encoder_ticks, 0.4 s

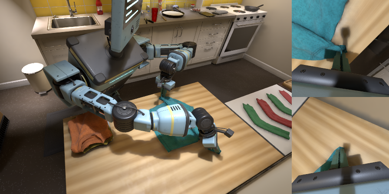R joints 124 -6 -89 42 -109 59 -148, 756 58 24, 53 20 -82, 35 -94 0, 2. L joints 129 51 -86 140 96 -92 -2, 351 187 30, 0 0 -100, -100 3 0, 4. Torso joints 271. Base. Camera 704 -424 648, -46 57 -68, 75 66 4
3457,1984,1030,2521,812,2715,360,2,3513,2631,1065,3642,3145,997,2020,4,271,0,0,2048

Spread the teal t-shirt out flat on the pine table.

3460,1986,1031,2524,812,2716,361,0,3518,2632,1059,3640,3149,1002,2013,5,270,0,0,2048
